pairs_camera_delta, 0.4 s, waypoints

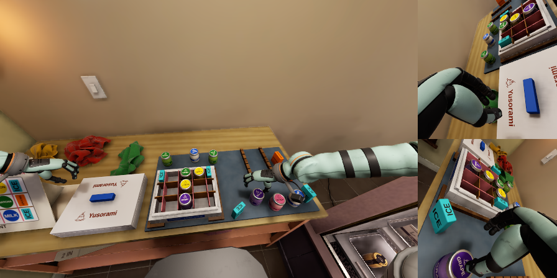R 183 190 546, -1 72 69, -92 -29 28, 57, tips 13 5 105, 18 74 105, 4 74 105. L -495 139 491, -1 73 69, -75 45 -48, 15, tips 13 -25 104, 18 -53 106, 3 -54 105. Base. Camera 645, 1 -72 -69

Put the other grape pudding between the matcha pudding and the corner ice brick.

R: position x=+23 y=+3 z=-2 rotation rx=-0.1 ry=+1.4 rz=+0.7 grip=-1 thumb thumb_x=+0 thumb_y=+0 thumb_z=+0 index index_x=+0 index_y=+1 index_z=+1 middle middle_x=+0 middle_y=+0 middle_z=+0 | L: position x=-1 y=+0 z=+0 grip=+1 thumb thumb_x=+0 thumb_y=+1 thumb_z=+0 index index_x=+0 index_y=-1 index_z=+0 middle middle_x=-2 middle_y=+0 middle_z=+0 | base forward=+0 left=-1 turn_left=+0.0
